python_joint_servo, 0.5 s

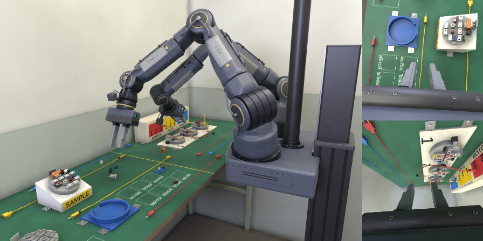R joints -47 67 -27 78 -34 80 -44, 490 -104 157, 0 -77 -64, 100 0 0, 34. L joints -38 52 -64 97 -1 44 82, 489 347 170, 0 45 -89, 100 0 0, 26. Torso joints 535. Base. Camera -157 1053 483, 47 -85 -24, -88 -48 -1
right.servo_j([-0.815, 1.176, -0.474, 1.368, -0.596, 1.392, -0.767])
right.gripper.move(0.034)
left.servo_j([-0.666, 0.915, -1.114, 1.687, -0.019, 0.767, 1.427])
left.gripper.move(0.026)
torso.move(0.535)
base.move(0.000, 0.000, 0.000)

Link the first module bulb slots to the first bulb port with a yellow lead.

right.servo_j([-0.814, 1.173, -0.474, 1.372, -0.597, 1.388, -0.767])
left.servo_j([-0.671, 0.917, -1.115, 1.688, -0.019, 0.768, 1.430])
base.move(-0.003, 0.100, -0.001)
